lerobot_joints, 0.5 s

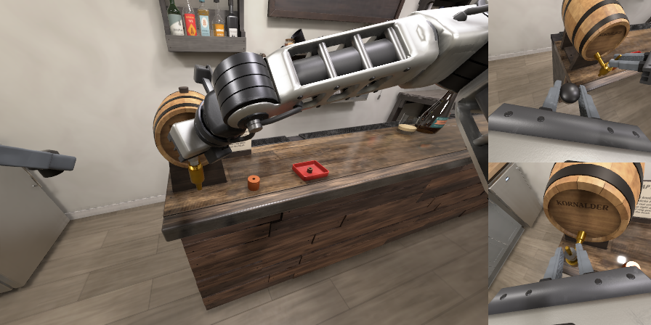R joints 127 32 -105 123 -109 57 76, 447 -7 179, 67 36 -65, 47 -88 0, 24. L joints 97 71 -58 136 -90 76 39, 391 181 226, 66 -37 -66, -50 -87 -1, 32. Torso joints 426. Base. Head -17 33. Camera 125 -26 350, 80 -24 -54, -29 -96 0
{"right_j1.pos": 126.5, "right_j2.pos": 31.9, "right_j3.pos": -104.6, "right_j4.pos": 123.4, "right_j5.pos": -109.2, "right_j6.pos": 57.4, "right_j7.pos": 75.7, "right_grip.pos": 22, "left_j1.pos": 97.3, "left_j2.pos": 71.3, "left_j3.pos": -57.6, "left_j4.pos": 135.6, "left_j5.pos": -89.9, "left_j6.pos": 76.4, "left_j7.pos": 38.9, "left_grip.pos": 29, "t1.pos": 426.2, "forward.pos": 0.0, "left.pos": 0.0, "turn_left.pos": 0.0, "pan.pos": -16.7, "tilt.pos": 32.9}

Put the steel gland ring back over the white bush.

{"right_j1.pos": 128.5, "right_j2.pos": 34.1, "right_j3.pos": -103.2, "right_j4.pos": 125.6, "right_j5.pos": -106.3, "right_j6.pos": 58.8, "right_j7.pos": 74.8, "right_grip.pos": 34, "left_j1.pos": 97.3, "left_j2.pos": 71.3, "left_j3.pos": -57.6, "left_j4.pos": 135.7, "left_j5.pos": -89.8, "left_j6.pos": 76.4, "left_j7.pos": 38.9, "left_grip.pos": 21, "t1.pos": 426.2, "forward.pos": 0.0, "left.pos": 0.0, "turn_left.pos": 0.0, "pan.pos": -16.6, "tilt.pos": 32.9}
